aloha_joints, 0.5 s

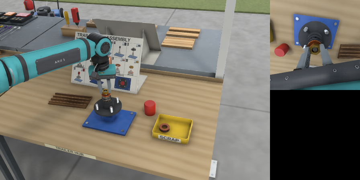R joints 21 -1 99 0 83 -45, 603 -212 184, 0 0 -100, -40 92 0, 27. Base. Camera -200 -740 863, 73 35 -59, 39 -92 -6
[0.372, -0.024, 1.724, -0.001, 1.441, -0.783, 0.25, 0.000, 0.000, 0.000]

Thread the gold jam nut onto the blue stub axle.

[0.373, -0.024, 1.730, 0.002, 1.430, 0.505, 0.00, 0.000, 0.000, 0.000]
